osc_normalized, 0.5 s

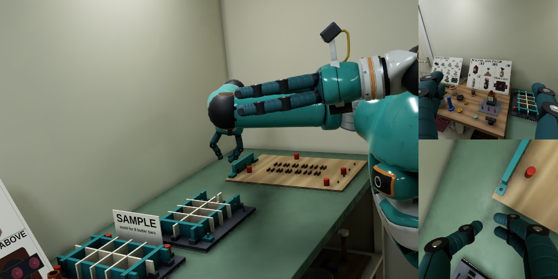R 285 -693 907, 11 -30 -95, -93 30 -20, 16, tips 0 -17 145, 12 16 147, -12 16 147. L 512 169 1260, 86 -50 -7, -51 -86 -8, 126, tips 0 75 145, 12 -74 147, -12 -74 147. Base. Camera 789 851 1394, -27 -93 -25, -94 31 -11

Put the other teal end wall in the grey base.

[-0.429, -0.472, 0.004, 0.014, 0.230, -0.521, 0.75, 0.000, 0.000, 0.000, 0.000, 0.000, 0.000, 0.000, 0.000, 0.000, 0.000, 0.000, 0.000, 0.000, 0.000, 0.000, -1.00, 0.000, 0.000, 0.000, 0.000, 0.000, 0.000, 0.000, 0.000, 0.000, 0.000, 0.000, 0.000]
